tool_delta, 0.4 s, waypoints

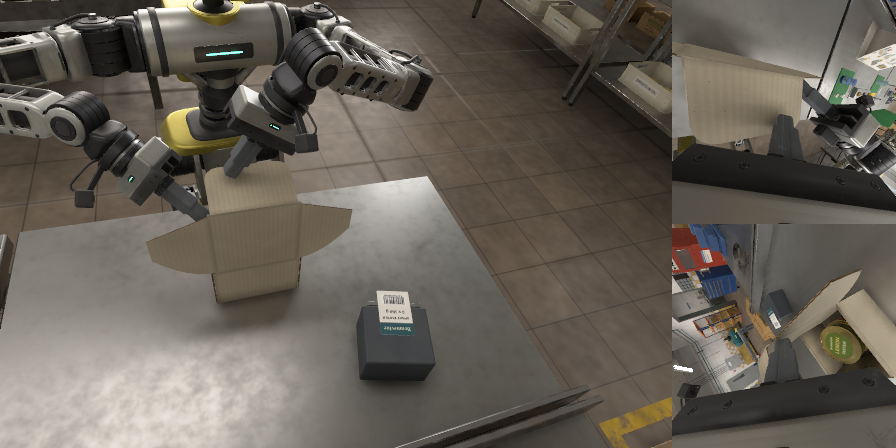R -152 506 446, 78 58 -25, -53 81 23, 0. L -108 455 503, -53 83 -18, -79 -56 -25, 0. Base. Camera 745, 9 75 66, 99 -12 0

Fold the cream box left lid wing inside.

R505503496500500500500 L494478532500499500500 B500500500
